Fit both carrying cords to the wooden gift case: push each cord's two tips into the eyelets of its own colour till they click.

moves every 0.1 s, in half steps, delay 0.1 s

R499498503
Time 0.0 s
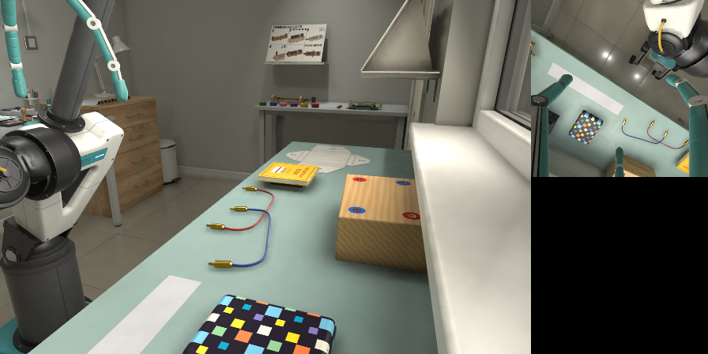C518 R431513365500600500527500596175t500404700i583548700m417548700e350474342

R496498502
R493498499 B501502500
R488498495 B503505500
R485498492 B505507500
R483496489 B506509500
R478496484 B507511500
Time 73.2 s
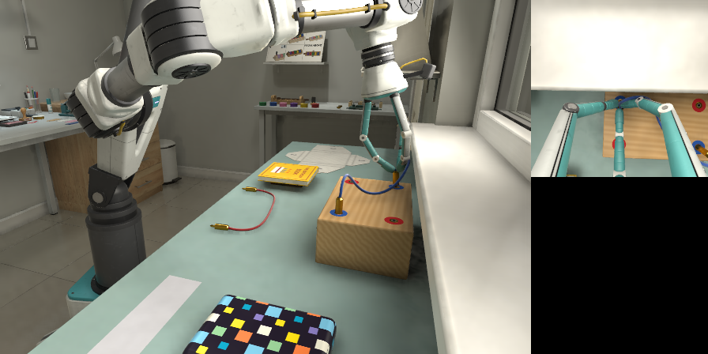C518 R567554426525596492427513433005t500492700i507504699m491505699e470494391

R499522503
R499524503
R500524500m499500503
R498524496m499500503
R499524494i491498498m500499503
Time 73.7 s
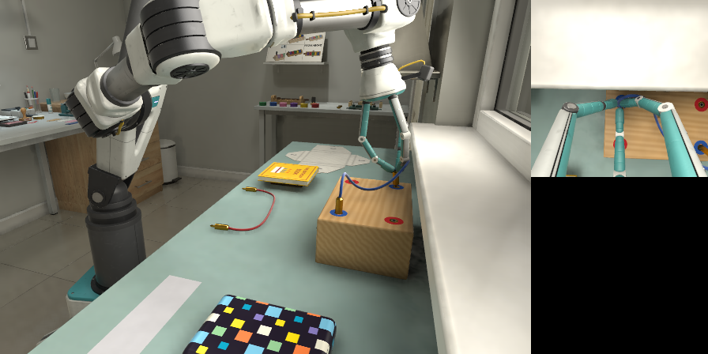C518 R567555427526596492427514433005t500491700i508503699m493505698e470494391

R501524493i487498498m499500503
Ri486500497m498500503
R503524496i484502497m498502503
R503518496i482503495m497503503
R502512499e509516500
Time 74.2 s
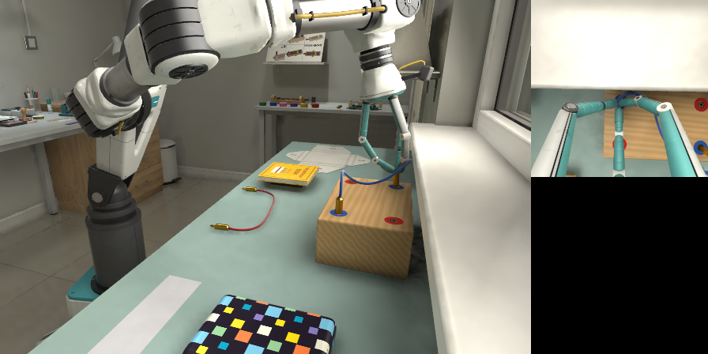C518 R567555427526596492427514433005t500491700i507502699m492504698e470495391

R501512497e505516497
Ri495500499m498503502e506512499
Rm497504503
hold
Ri495499499m498504503
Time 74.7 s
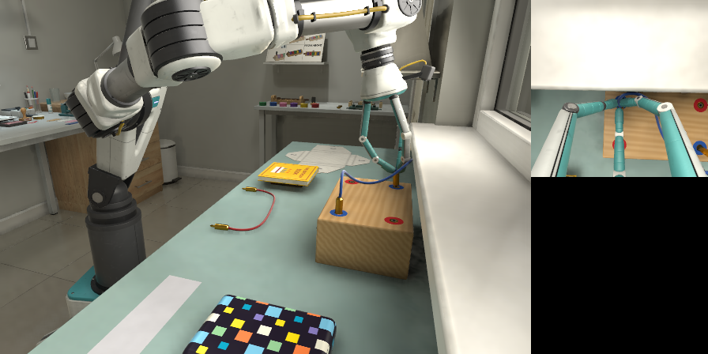C518 R567555426525596492427513433005t500491700i508502699m491505698e470495391

Rm499504503
Rt500499499i500503500m500500501
Rt500493499i506506500m494503501
Rt500487499i511510500m488507501
Rt500490500i511509500m488507501
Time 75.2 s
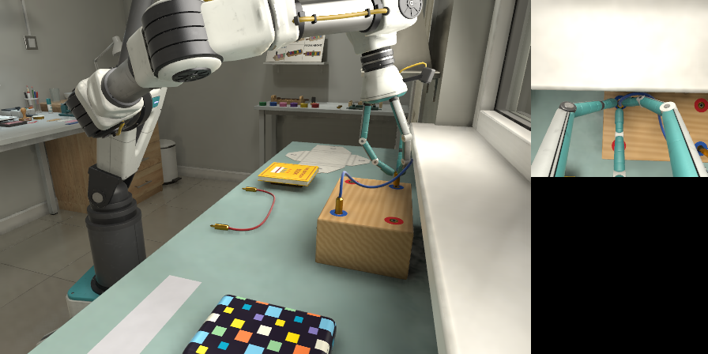C518 R568557426524597492427513433020t500483699i514508699m486508699e471496390

Rt500496500i507504500m495503500
Rm501500500
Ri503499501m502499500
R497494504
R495486503i502498501
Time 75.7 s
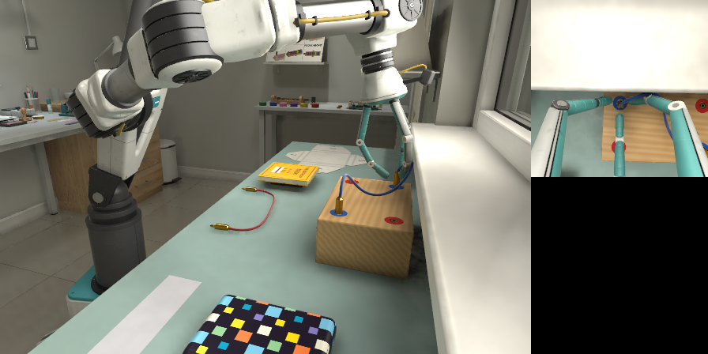C518 R567557426525597492427513433031t500479699i519513699m482511700e470496390

R493478504
R493476504i501497500
R493480504
Ri499499500
Ri498500500
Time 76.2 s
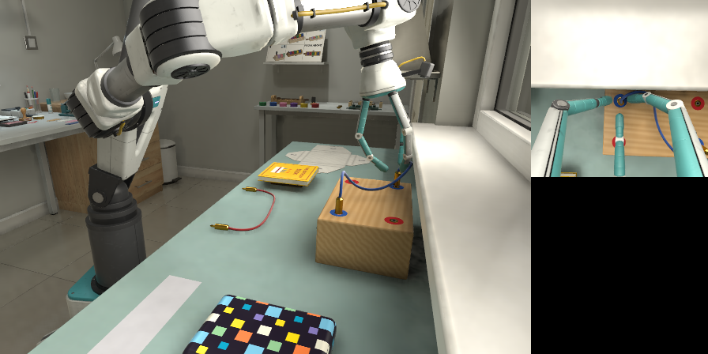C518 R566553426525596492427513433030t500479699i520510700m482511700e470494391

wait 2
Ri499500500
Rt500501500i497499499m503498499
R501496502t500510497i487493495m513492495
R503496501t500501499i497499499m502498499
R504496500t500509497i488493496m511493496
